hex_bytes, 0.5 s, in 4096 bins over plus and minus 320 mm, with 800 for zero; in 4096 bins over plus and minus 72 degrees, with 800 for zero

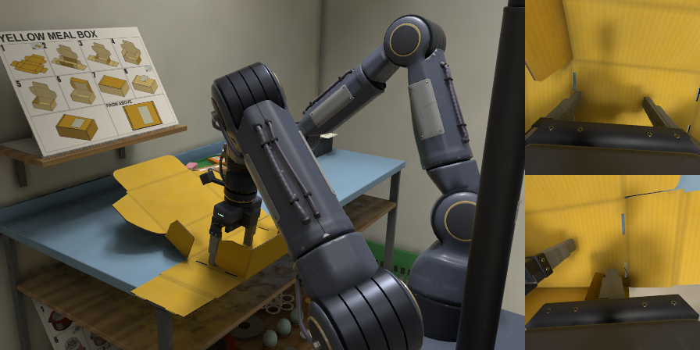R 58 497 1108, -13 99 -5, 59 12 80, 0. L -65 509 1033, -15 98 11, 58 0 81, 110. Base. Camera 1346, 0 31 95, 100 -1 0

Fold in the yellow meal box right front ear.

7B07B78127DF7D47FEFED8017FE80080080080000E800800800
